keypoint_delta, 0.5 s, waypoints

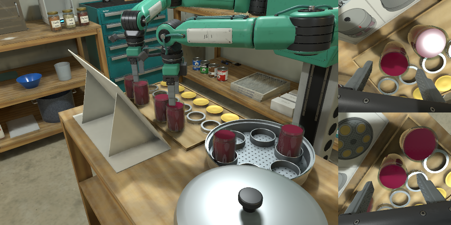R -140 413 1059, 0 100 0, 15 0 99, 79. L -4 414 852, 0 100 -1, 15 1 99, 79. Base. Camera 1326, -2 49 87, 100 5 0

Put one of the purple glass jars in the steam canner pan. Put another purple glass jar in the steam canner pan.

R501552496 L500551502 B500500500
